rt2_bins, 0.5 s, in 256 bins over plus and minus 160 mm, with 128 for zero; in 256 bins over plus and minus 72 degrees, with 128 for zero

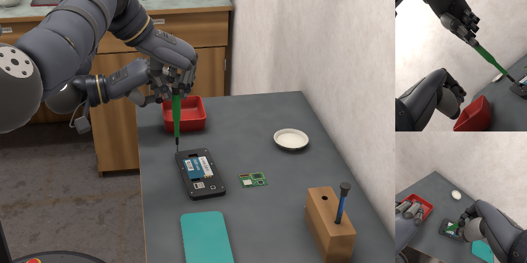R 411 -63 1031, 1 3 -100, 98 19 1, 3, tips 16 35 125, 16 60 126, 7 45 62, -10 43 56, -22 42 51. L 394 51 963, 78 31 -54, -55 -5 -83, 0, tips 21 -44 80, 18 -46 124, 6 -43 74, -10 -40 66, -22 -39 59. Base. Camera 509 -868 1489, -6 83 -56, 100 7 -1

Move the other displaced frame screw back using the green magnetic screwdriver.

0 129 119 128 137 129 128 255 128 128 128 128 128 128 128 128 128 128 128 128 128 128 128 128 128 128 128 128 128 255 128 128 128 128 128 128 128 128 128 128 128 128 128 128 128 128 128 128
